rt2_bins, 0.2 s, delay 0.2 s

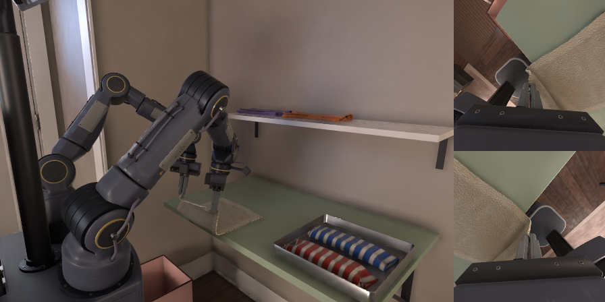R 456 -84 94, -23 0 -97, -69 -71 16, 4. L 462 122 94, -23 0 -97, 68 -71 -16, 2. Base. Camera -97 -786 489, 64 74 -22, 75 -66 -1

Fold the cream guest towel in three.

0 139 128 121 129 141 128 252 138 128 121 129 141 128 252 128 128 128
